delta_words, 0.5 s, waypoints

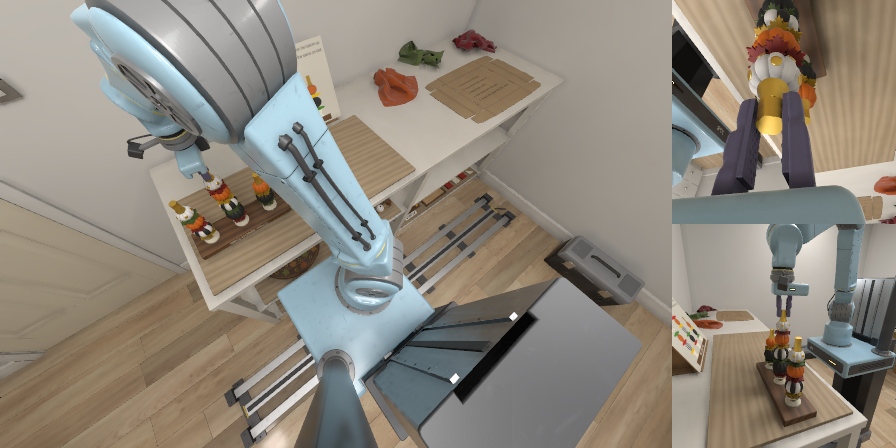R -320 420 367, 0 100 0, -47 0 88, 17. Camera 700, 0 89 46, 100 0 0

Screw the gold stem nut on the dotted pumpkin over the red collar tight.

R left 1 down 1 away 1 ccw 1 open 10
